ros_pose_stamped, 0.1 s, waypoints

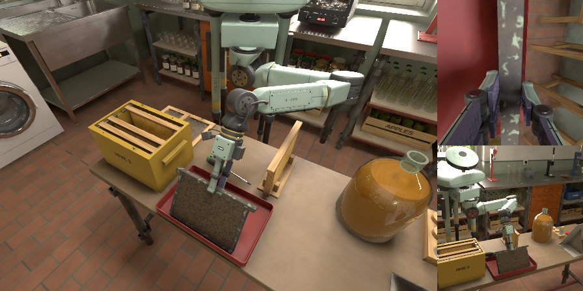R 702 -66 147, 50 -24 -83, 75 -36 56, 21. Base. Camera 1078 -5 686, -70 -9 -71, -12 99 -1
pose: {position: {x: 0.7019, y: -0.0660, z: 0.1469}, orientation: {x: 0.810, y: 0.509, z: 0.154, w: 0.247}}
gripper: {position: 0.0213}
base: {forward: 0.0000, left: 0.0000, turn_left: 0.000}

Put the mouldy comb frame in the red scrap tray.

pose: {position: {x: 0.7019, y: -0.0660, z: 0.1476}, orientation: {x: 0.811, y: 0.509, z: 0.156, w: 0.244}}
gripper: {position: 0.0355}
base: {forward: 0.0003, left: -0.0004, turn_left: 0.001}
